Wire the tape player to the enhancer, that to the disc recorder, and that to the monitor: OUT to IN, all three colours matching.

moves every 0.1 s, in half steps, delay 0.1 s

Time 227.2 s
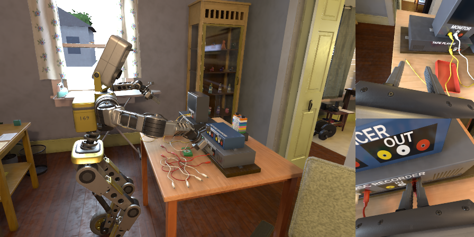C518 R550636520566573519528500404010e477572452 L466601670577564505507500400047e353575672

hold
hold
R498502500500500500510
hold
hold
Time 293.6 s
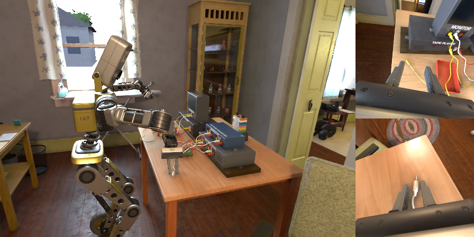C518 R497647485510573432401500485027e482570461 L467601670576564505507500400047e353576672

R500498500500500500473
hold
hold
hold
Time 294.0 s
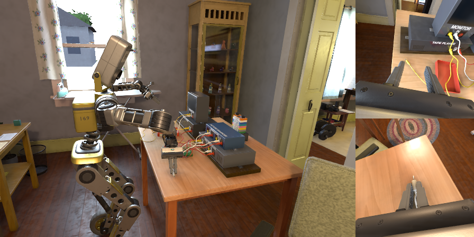C518 R497647485510573432401500485009e482570461 L467601670576564505507500400047e353576672

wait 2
R500482500500500500506
R500460502
R497434506500496500500
R495414513500494500500e489460491
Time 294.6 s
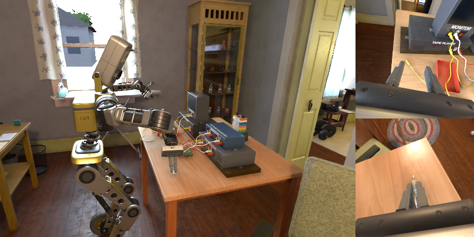C518 R497641485510573432401500485010e481566459 L467601670576564505507500400047e353576672

R492402521498490500500e492454499
R491400533498486500500e495448507
R491408551500478502500e501434530
R495418569500470500500e503416554
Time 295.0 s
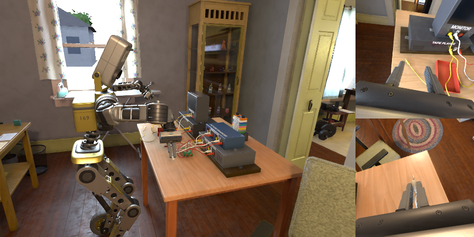C518 R495623489515573433403500478010e479559459 L467601670576564505507500400047e353576672

R503440588500462500500e508414580
R508464602500458500500e509430592
R513484609500456500500
R513496613500454500500
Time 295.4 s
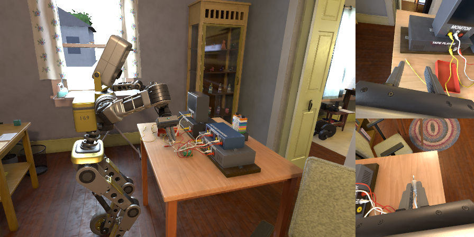C518 R495610507532573439412500453010e481542474 L467601670576564505507500400047e353576672

R513500615500452500500
R514502617502452500500
R514500617502452500500
R514500617502454502500e497496573
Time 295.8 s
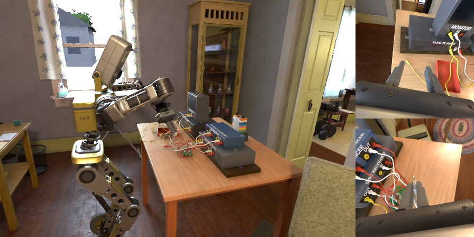C518 R498609532551572453433500426010e483540493 L467601670576564505507500400047e353576672

R512500617502454500500
R512500617502452500500
R512500617502452500500
R512500617502452500500
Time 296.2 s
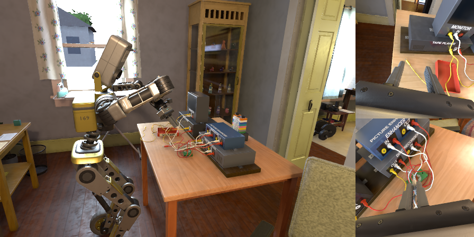C518 R500609557563573474462500408010e483540508 L466601670576564505507500400047e353576672

R510502620500452500500
R510502620500452500500
R514508617502454500500
R517518613502456500500
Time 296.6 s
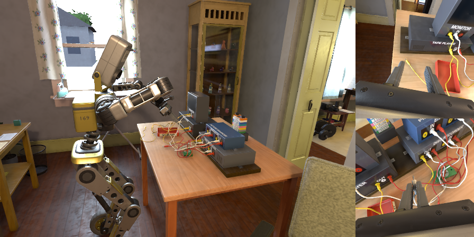C518 R502610582568573496496499400010e481543519 L467601670576564505507500400047e353576672

R524536602502462500500
R531554587502468500500
R534570561502478500500
R534576537502486500500
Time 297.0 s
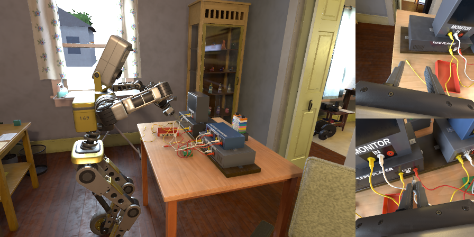C518 R506617605566573516524500403010e481552529 L467601670576564505507500400047e353576672

R532574519
R531568509
R529550505
R525528506
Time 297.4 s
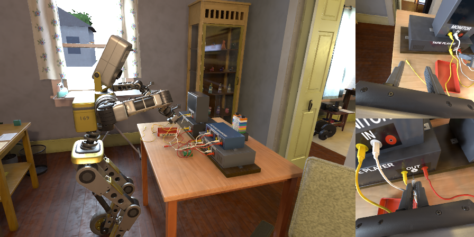C518 R513632610565573521530501405010e482563533 L467601670576564505507500400047e353576672

R516512502
hold
hold
hold
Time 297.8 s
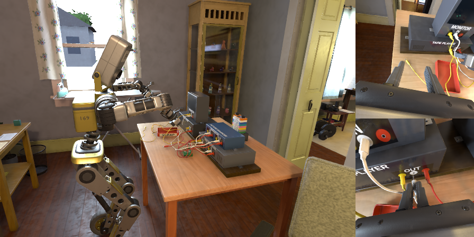C518 R516636611565573521530501405010e482566534 L467601670576564505507500400047e353576672

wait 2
R500500500500500500490
R504500500498502500500
R508500499498504500500
R510500501
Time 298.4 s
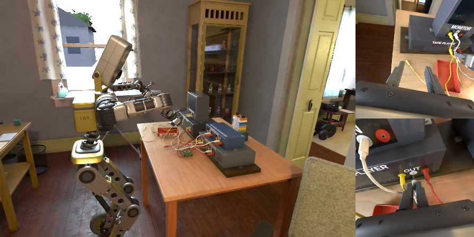C518 R517636611565573519529500404009e481566534 L467601670576564505507500400047e353576672

R510500503
R510500503
R510500503
R512498503
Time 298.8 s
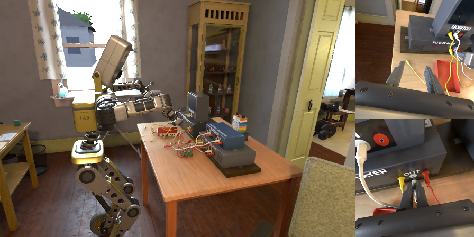C518 R519636611565574519528500404009e481567535 L467601670576564505507500400047e353576672

R512500503
R515498505
R515498505
R519498504
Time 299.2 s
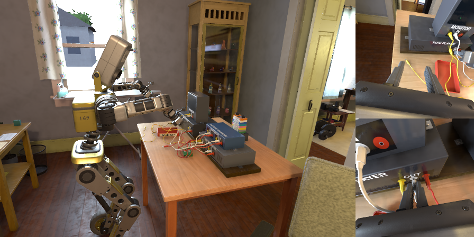C518 R520636612565574519528500404008e481568535 L466601669577564505507500400047e353576672

R520500504
R523500506
R521498506
hold
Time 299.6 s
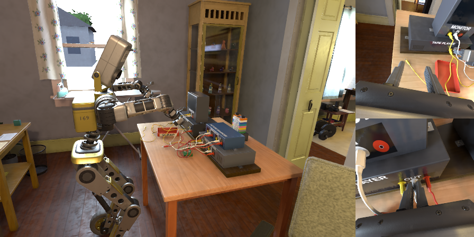C518 R521636612564574518528500404008e481568536 L466601669577564505507500400047e353576672

hold
R519498504
R514498503
R510498503
R506498501
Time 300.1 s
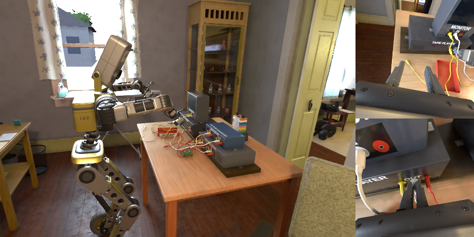C518 R521636612564575518528499404008e481568535 L466601670577564505507500400047e353576672

R504498500
R500498500
hold
hold
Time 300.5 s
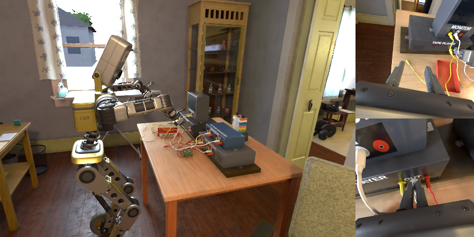C518 R521636612565574519528500404008e481568535 L467601670576564505507500400047e353576672

hold
R500498500500500500511
hold
hold
hold
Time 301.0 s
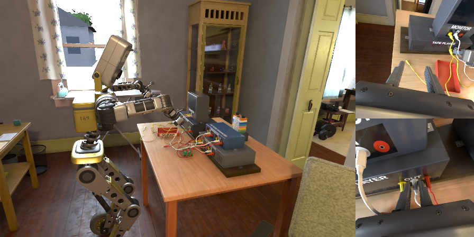C518 R521636612565574519528500404019e481568535 L467601670576564505507500400047e353576672

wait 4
R498502500
hold
hold
hold
R487486495
R475470490500498500506
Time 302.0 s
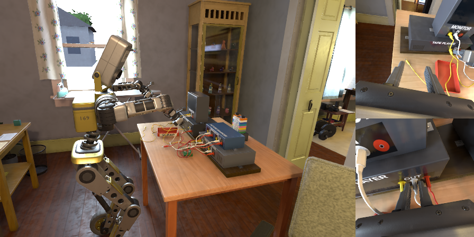C518 R521636612565574519528500404019e481568535 L467601670576564505507500400047e353576672

R462454486500486500500e509448469
R456450480500470502510
R463454474498454502500
R471464473496442504506
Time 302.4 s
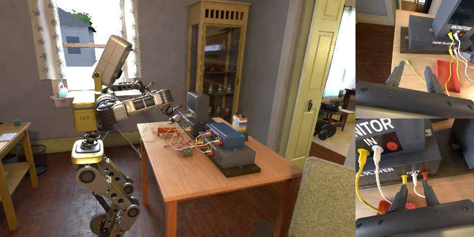C518 R513626608561574528542500409035e485557524 L467601670577564505507500400047e353576672

R475474472496436504500
R475482472498436502500e514478414
R473490473498436502500
R473492471496436502504
